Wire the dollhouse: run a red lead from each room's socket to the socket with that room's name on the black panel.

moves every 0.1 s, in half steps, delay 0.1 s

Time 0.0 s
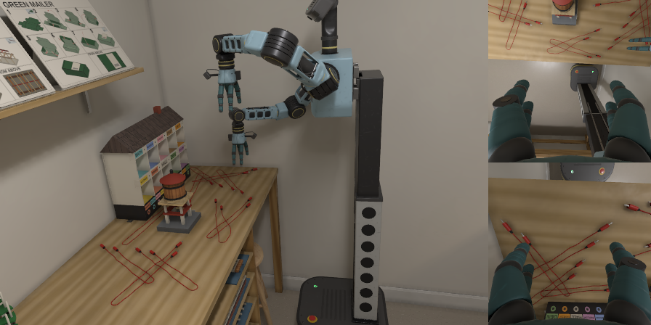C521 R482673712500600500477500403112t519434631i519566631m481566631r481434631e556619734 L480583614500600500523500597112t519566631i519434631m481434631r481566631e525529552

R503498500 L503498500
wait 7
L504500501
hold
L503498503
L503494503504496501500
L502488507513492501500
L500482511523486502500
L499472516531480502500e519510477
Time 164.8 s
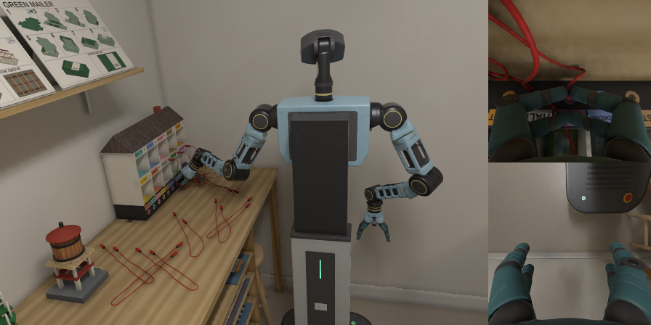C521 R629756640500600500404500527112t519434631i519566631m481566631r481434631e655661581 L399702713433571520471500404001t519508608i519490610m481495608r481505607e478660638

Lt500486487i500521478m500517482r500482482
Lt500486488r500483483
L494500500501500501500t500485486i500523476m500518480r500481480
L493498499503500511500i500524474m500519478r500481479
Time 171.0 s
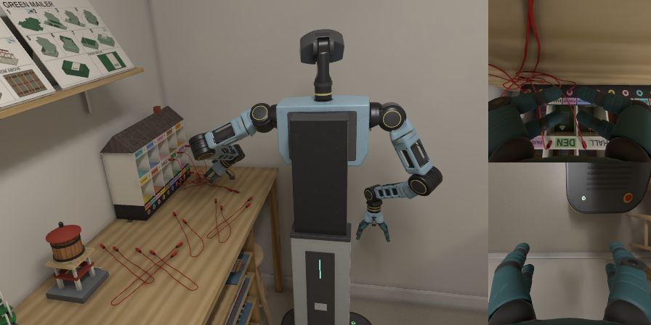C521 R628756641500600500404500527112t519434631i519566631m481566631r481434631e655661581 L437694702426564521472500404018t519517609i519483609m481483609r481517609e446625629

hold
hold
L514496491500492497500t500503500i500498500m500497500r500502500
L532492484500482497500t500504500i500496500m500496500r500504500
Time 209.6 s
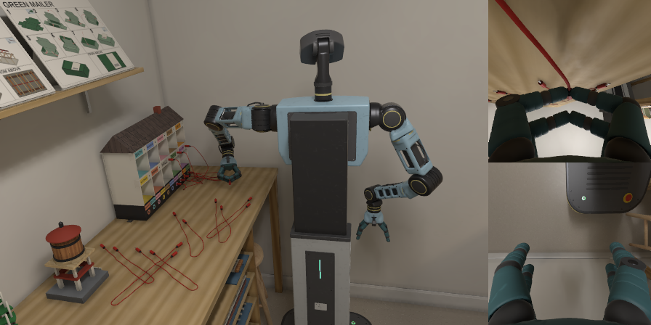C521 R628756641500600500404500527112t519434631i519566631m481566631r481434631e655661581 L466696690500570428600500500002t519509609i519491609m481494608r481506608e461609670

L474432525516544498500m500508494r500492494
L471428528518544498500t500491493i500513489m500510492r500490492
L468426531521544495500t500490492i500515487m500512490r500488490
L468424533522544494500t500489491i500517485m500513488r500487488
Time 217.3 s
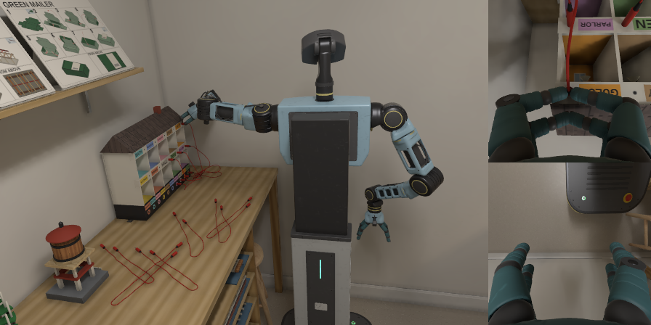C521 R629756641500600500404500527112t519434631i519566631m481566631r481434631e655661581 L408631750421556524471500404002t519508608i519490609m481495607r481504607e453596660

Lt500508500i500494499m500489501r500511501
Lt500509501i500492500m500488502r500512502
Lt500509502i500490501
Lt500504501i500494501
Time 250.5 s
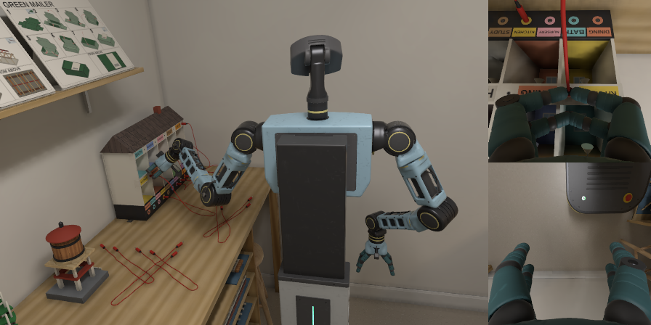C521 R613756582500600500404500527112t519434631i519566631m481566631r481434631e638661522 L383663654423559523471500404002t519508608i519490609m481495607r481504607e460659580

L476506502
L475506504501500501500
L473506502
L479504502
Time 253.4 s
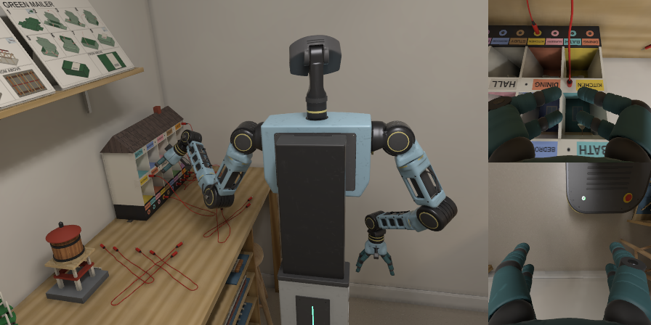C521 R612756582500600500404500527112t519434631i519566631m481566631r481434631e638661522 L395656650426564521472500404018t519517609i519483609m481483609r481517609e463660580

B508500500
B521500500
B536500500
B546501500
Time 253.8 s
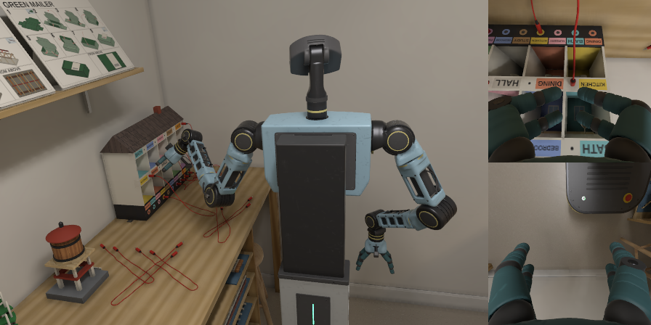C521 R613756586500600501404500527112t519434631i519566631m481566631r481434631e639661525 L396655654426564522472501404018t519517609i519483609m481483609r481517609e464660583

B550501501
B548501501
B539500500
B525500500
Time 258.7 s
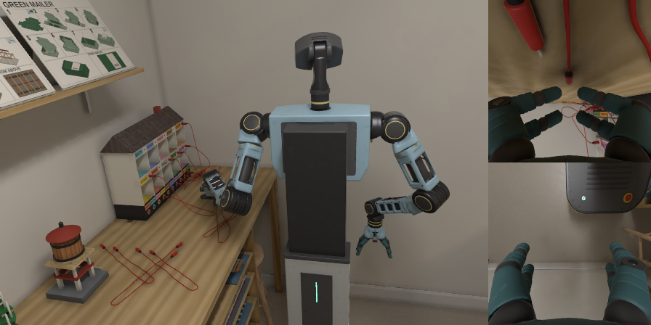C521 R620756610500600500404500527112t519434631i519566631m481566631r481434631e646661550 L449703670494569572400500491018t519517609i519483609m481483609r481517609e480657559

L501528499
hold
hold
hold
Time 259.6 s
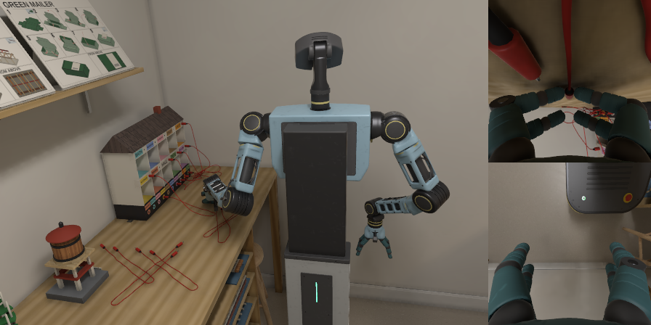C521 R620756610500600500404500527112t519434631i519566631m481566631r481434631e646661550 L449708670493569572400500491009t519512609i519487609m481487609r481513609e481658560

Lt500495500m500505500r500496500
Lt500499500i500500501m500505500r500495500
Lt500501500i500499500m500505500
Lt500499499i500501499m500500499r500499500
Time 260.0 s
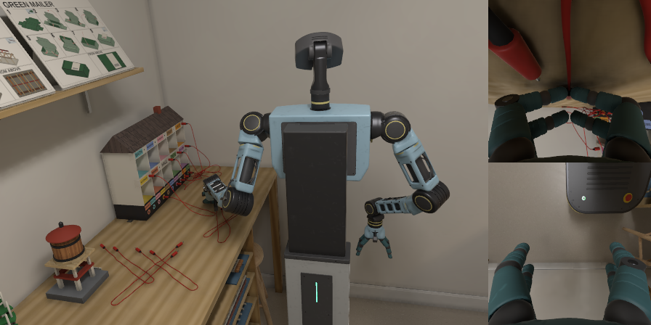C521 R620756610500600500404500527112t519434631i519566631m481566631r481434631e646661550 L449708670493569572400500491002t519508609i519490609m481492609r481508609e481658560

L500502500t500497498i500504497m500503497r500498497
L500498500r500498497
L500490500
L500478500t500497498i500505497r500497498
L500462500t500496498i500506497m500503498
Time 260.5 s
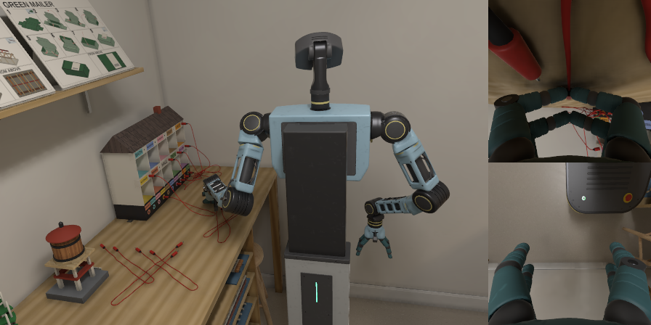C521 R620756610500600500404500527112t519434631i519566631m481566631r481434631e646661550 L449708670493569572400500491002t519508609i519490609m481494608r481507607e481658560

L500454497t500497499i500505498m500502499r500498499
L501450499
L501458499t500497498
hold
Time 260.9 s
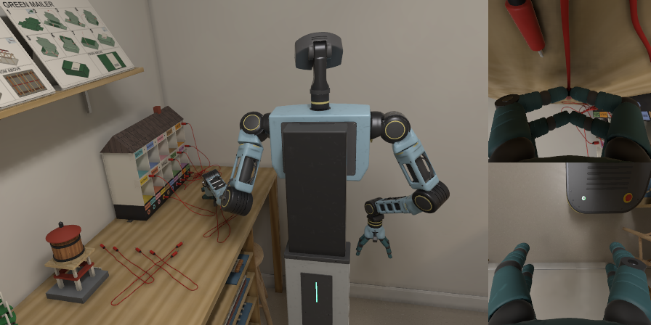C521 R620756610500600500404500527112t519434631i519566631m481566631r481434631e646661550 L449701670493569572400500491002t519508609i519490609m481494608r481507608e480657559

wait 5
L500500500
hold
hold
L499492501499492499500t500495497i500507495m500505497r500495497
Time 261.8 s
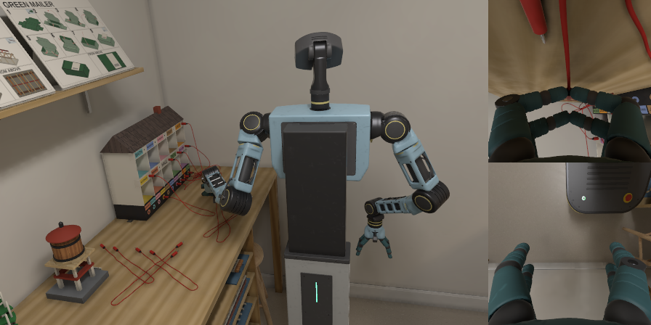C521 R620756610500600500404500527112t519434631i519566631m481566631r481434631e646661550 L449698670493569572400500491002t519508609i519490609m481494608r481507608e480656559

L497484503497482500500t500493495i500511492m500508494r500492494e529518513
L495474506491470497500t500493494e539528529
L493468507486464498500t500492494i500512491m500508494r500492494e537534543
L492466509479460494500m500509493r500491494
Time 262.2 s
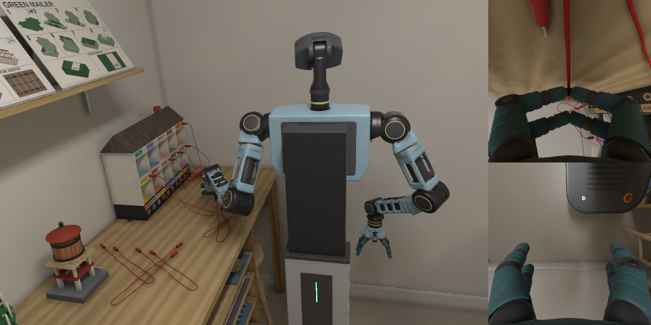C521 R620756610500600500404500527112t519434631i519566631m481566631r481434631e646661550 L448696670488571570401500483002t519508609i519490609m481495607r481506607e483659561

L490466510474460492500t500490492i500515488m500511491r500489491
L489468509471460490500t500489491i500517486m500513489r500488490
L489470509473462488500t500488490i500517484m500513487r500487488
L490470507476460488500i500518484m500514487
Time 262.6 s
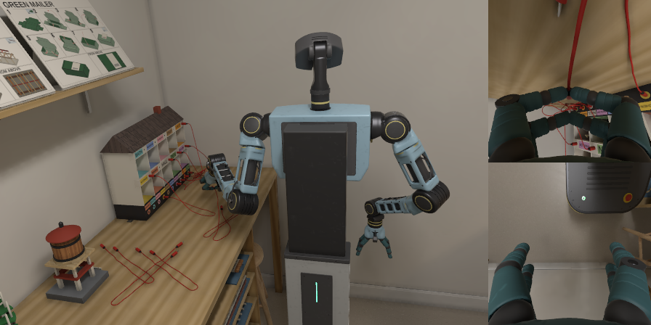C521 R620756610500600500404500527112t519434631i519566631m481566631r481434631e646661550 L447691671477580556408501462002t519508609i519490609m481495607r481505607e485664571

L492468509480458489500t500488489r500486487
L490464510489456495500t500487489i500519483m500514487
L490464510497454500500i500519482m500515486r500485486
L490468507507456507500r500486487
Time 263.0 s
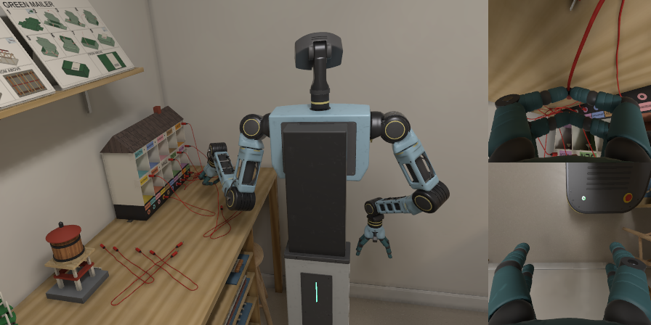C521 R620756610500600500404500527112t519434631i519566631m481566631r481434631e646661550 L445686673471587540419500441002t519508609i519490609m481495607r481505607e483666583

L492472506515458514500t500489491i500516486m500512490r500489490
L493478504519462521500t500492494i500512491m500508494r500493494e535508503
L493480504521466525500m500507495r500493495
L494484503519468529500
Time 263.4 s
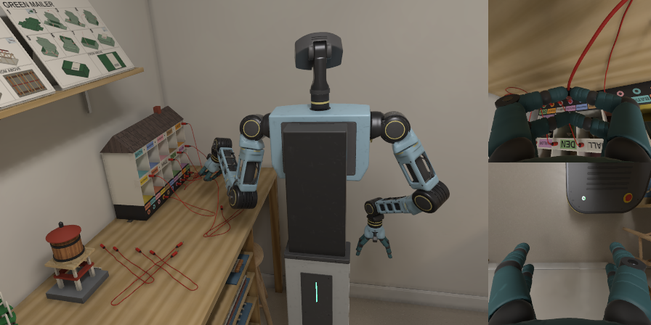C521 R620756610500600500404500527112t519434631i519566631m481566631r481434631e646661550 L443681674457583536436500423002t519508609i519490609m481495607r481505607e486668587

L494488503519468532500t500491493i500514489m500510492r500490492
L496494502518466531500i500513490m500509492r500491493
L496498502516466529500t500492494i500512491m500508494r500492494
L496502502514468526500
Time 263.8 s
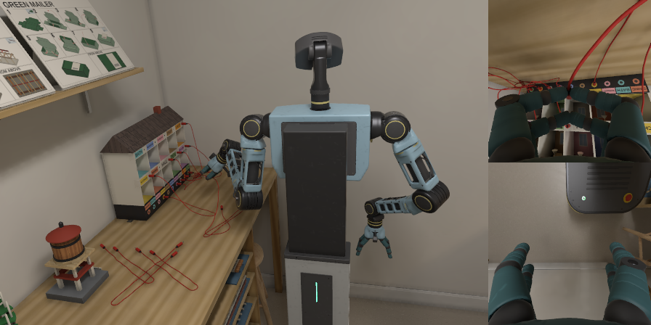C521 R620756610500600500404500527112t519434631i519566631m481566631r481434631e646661550 L441679675437570534452499412002t519508609i519490609m481495608r481506607e491668586

L496504502511470521500
L496506502506476514500
L497508500503480508500
hold
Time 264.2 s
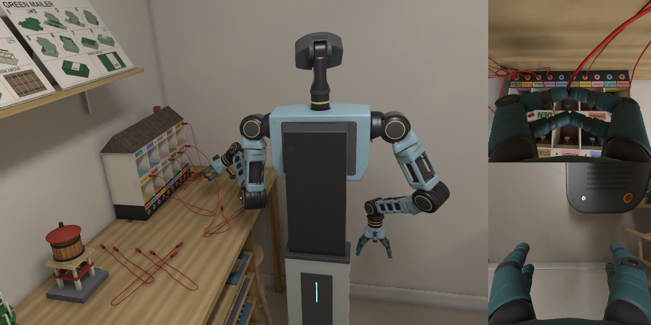C521 R620756610500600500404500527112t519434631i519566631m481566631r481434631e646661550 L440680675423559526468500405002t519508609i519490609m481495608r481506607e495669589

hold
hold
hold
hold
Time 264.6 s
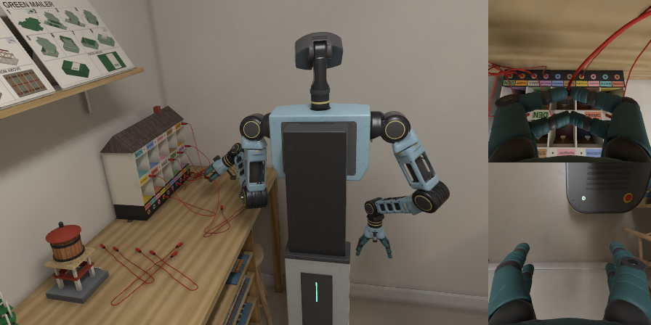C521 R620756610500600500404500527112t519434631i519566631m481566631r481434631e646661550 L440680675421557522473500404002t519508609i519490609m481495608r481506607e496669590

hold
L498498496
hold
hold
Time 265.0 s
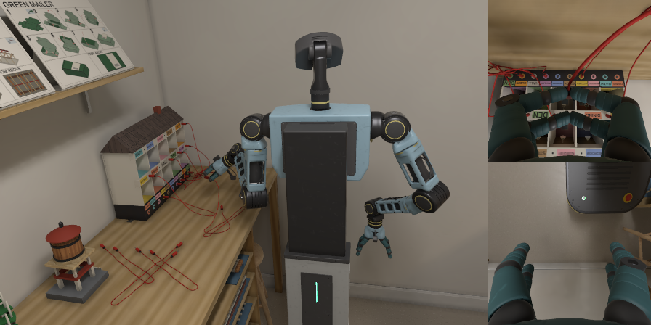C521 R620756610500600500404500527112t519434631i519566631m481566631r481434631e646661550 L440680675421557522473500404002t519508609i519490609m481495608r481506607e496669590

L499500499
L499500499
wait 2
L493530499498500493500
L486562500495500485500
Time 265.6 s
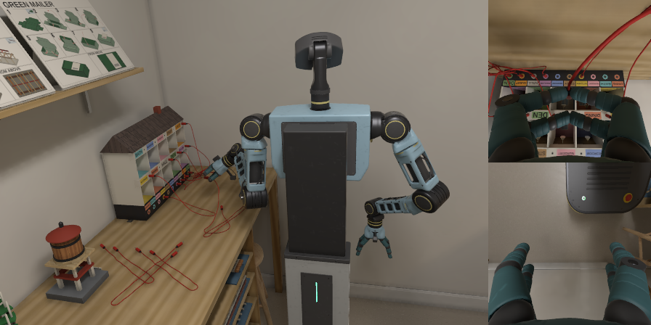C521 R620756610500600500404500527112t519434631i519566631m481566631r481434631e646661550 L440680675421557522473500404002t519508609i519490609m481495608r481506607e496669590

L473586505495500479500
L462588508495502479500t500491493i500514489m500510492r500490492
L444576513495502482500t500490491i500516487m500512489r500488490
L428560518495502485500t500488490i500517485m500513488r500487488
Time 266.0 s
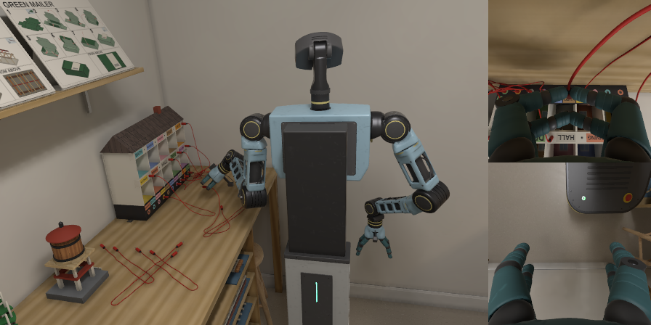C521 R620756610500600500404500527112t519434631i519566631m481566631r481434631e646661550 L435694676428566521472500404002t519508609i519490609m481495608r481506607e495669591

L416540522t500487488i500519482m500515485r500485486
L409524524t500486487i500521480m500516483r500484484
L405512525500500497500i500521479m500517483r500483484
L402504525
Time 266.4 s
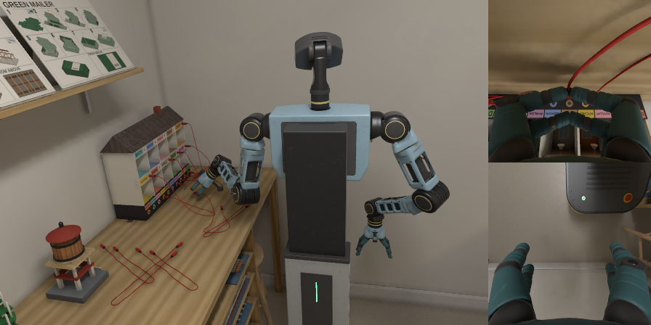C521 R620756610500600500404500527112t519434631i519566631m481566631r481434631e646661550 L422701680431570519472499404002t519508609i519490609m481496607r481505607e488668597

L400500527
L403498527
L413498522
L428498518
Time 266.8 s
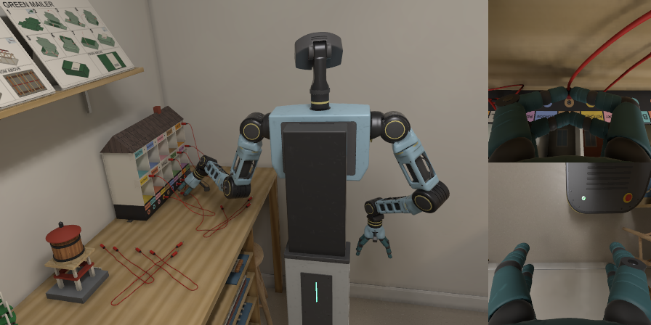C521 R620756610500600500404500527112t519434631i519566631m481566631r481434631e646661550 L405702685432571519472499404002t519508609i519490609m481496607r481505607e479665605

L449496513
L465496508
L480496503
Lt500487489i500519483m500514487r500486488
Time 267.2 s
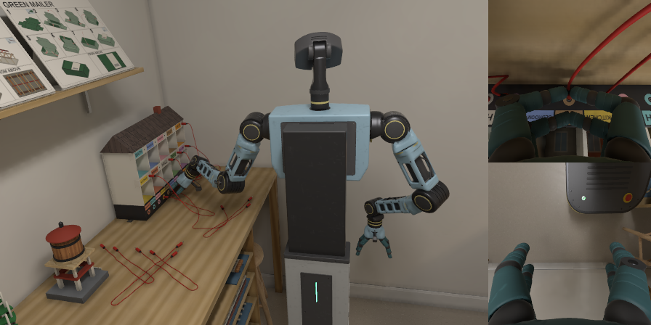C521 R620756610500600500404500527112t519434631i519566631m481566631r481434631e646661550 L397702687432571519472500404002t519508609i519490609m481496607r481505607e473661610

Lt500490492i500515488m500510491r500490492
Lt500492494i500512491m500507494r500493495
L501496499
hold
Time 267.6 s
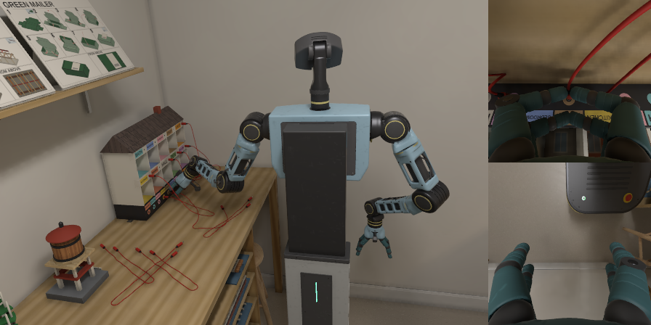C521 R620756610500600500404500527112t519434631i519566631m481566631r481434631e646661550 L396702687432570520472500404002t519508609i519490609m481495607r481505607e473660611

hold
L497496500
L494496500
L490496502
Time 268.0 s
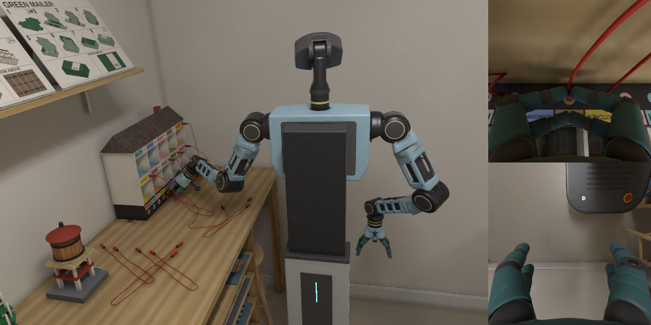C521 R620756610500600500404500527112t519434631i519566631m481566631r481434631e646661550 L396702687432570520472500404002t519508609i519490609m481495607r481505607e473660611

L487498502
L486498503
L486498503
L486498503
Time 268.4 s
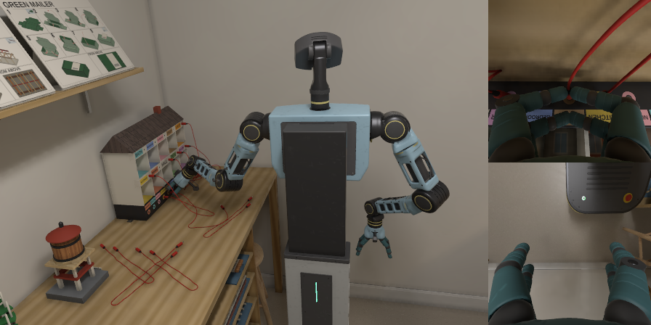C521 R620756610500600500404500527112t519434631i519566631m481566631r481434631e646661550 L393702688432571519472500404002t519508609i519490609m481495607r481505607e471659612

L487498502i500513490m500509493r500492493
Lt500490492i500515488m500511491r500490491
Lt500489491i500517486m500513489r500488489
Lt500488490i500518484m500514487r500486488
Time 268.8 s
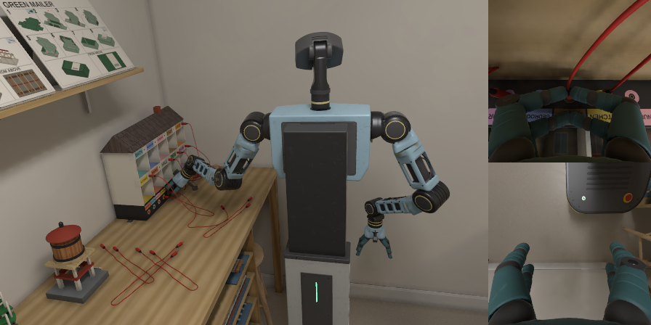C521 R620756610500600500404500527112t519434631i519566631m481566631r481434631e646661550 L392702689432571519472500404002t519508609i519490609m481495607r481505607e471658613

Lt500487488i500520481m500516485r500485485
Lt500486487i500521479m500517483r500483484
L496500499501500501500t500485485i500523476m500518480r500482481
L496498499505500510500t500484484i500524474m500519479r500481480
L496496499506500520500
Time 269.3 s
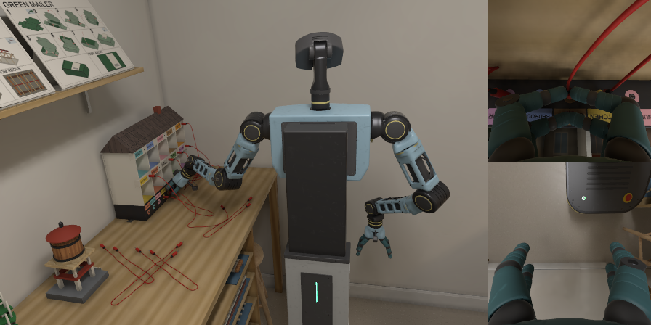C521 R620756610500600500404500527112t519434631i519566631m481566631r481434631e646661550 L392702689432570520472500404001t519508609i519490609m481495607r481505607e471658613

L496496499509500528500
L493494499509500531500
L492498500
L487500502
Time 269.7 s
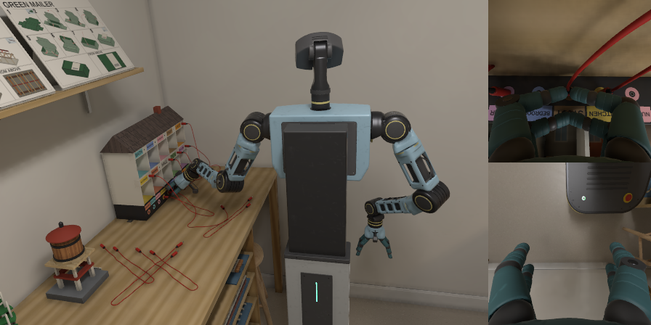C521 R620756610500600500404500527112t519434631i519566631m481566631r481434631e646661550 L392701689422559522472500404001t519508609i519490610m481495607r481505607e472660611

L483502503502500504500
L480504503
L477504503
L477504503
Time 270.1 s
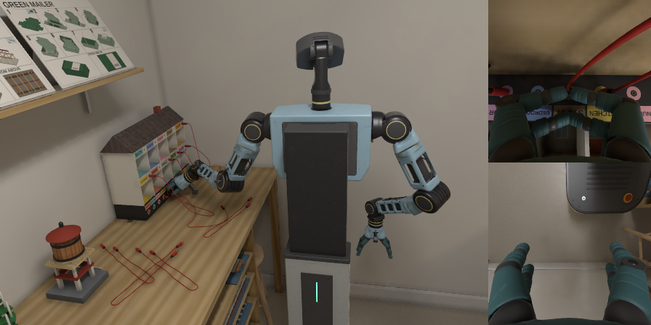C521 R620756610500600500404500527112t519434631i519566631m481566631r481434631e646661550 L391701689421557523472500404001t519508608i519490609m481495607r481505607e472660611

hold
L477502503
hold
hold
L492498500
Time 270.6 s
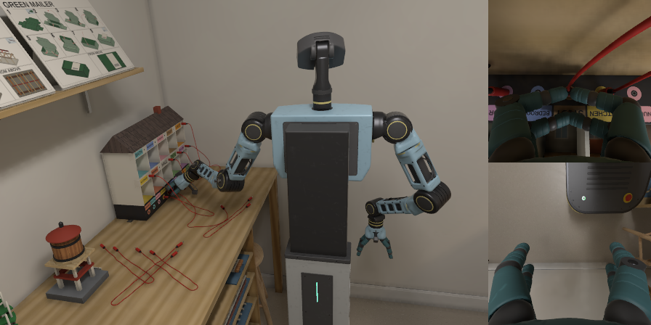C521 R620756610500600500404500527112t519434631i519566631m481566631r481434631e646661550 L391701689421557523472500404002t519508608i519490609m481495607r481505607e472660611

L503496497t500484486i500523475
L506496497t500489490i500518483m500513486r500487487
Lt500500497i500505494m500500497r500500497
Lt500508501i500494500m500489502r500511502
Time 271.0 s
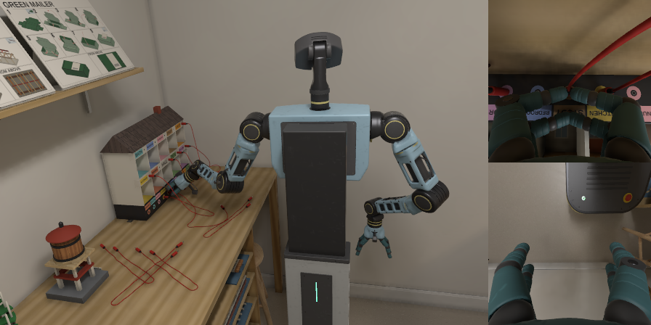C521 R619756610500600500404500527112t519434631i519566631m481566631r481434631e646661550 L391701689421557523472500404002t519508608i519490609m481495607r481505607e473661610

Lt500509501i500492500m500488502r500512502
L503496497t500510502i500490502r500510503
Lt500504501i500495501
hold
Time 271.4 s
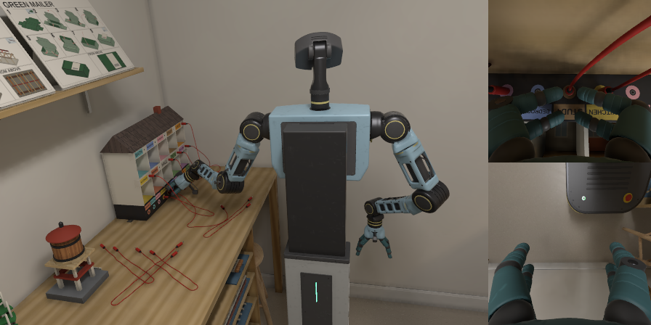C521 R620756610500600500404500527112t519434631i519566631m481566631r481434631e646661550 L391701689421556523472500404018t519518609i519483609m481484609r481515609e473661610

L503496497t500499500
L518488492
L536480488498500496500
L563472480498500493500
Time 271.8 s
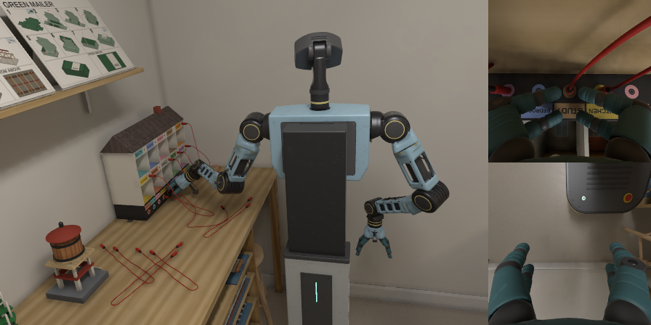C521 R620756610500600500404500527112t519434631i519566631m481566631r481434631e646661550 L393700688421556523472500404019t519517609i519483609m481483609r481517609e473661609

L583468474498500490500
L595472469498500490500
L602480467
L605488467498498493500
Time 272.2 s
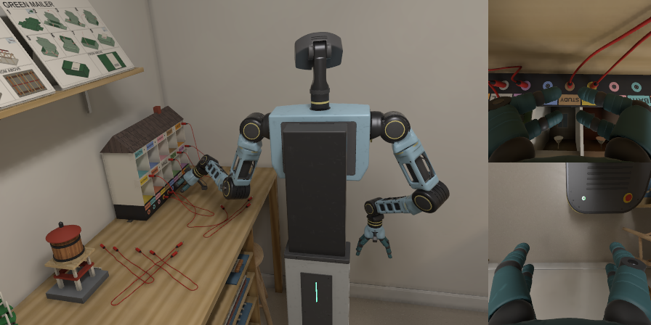C521 R620756610500600500404500527112t519434631i519566631m481566631r481434631e646661550 L406695684424561523472501404018t519517609i519483609m481483609r481517609e479665603

L605492467497498494500
L605492467497498494500
L600494470498500496500
L571494477
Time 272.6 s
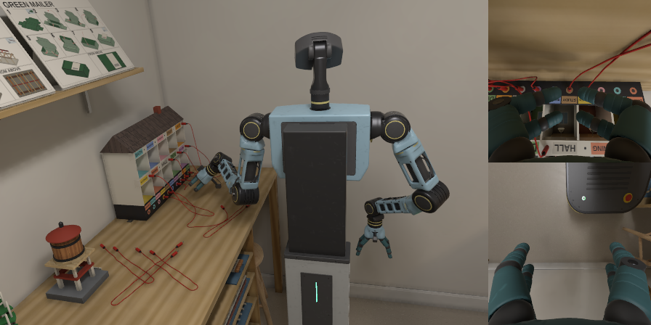C521 R620756610500600500404500527112t519434631i519566631m481566631r481434631e646661550 L423694679426563522472500404018t519517609i519483609m481483609r481517609e487668596

L539496488500500497500
hold
hold
hold
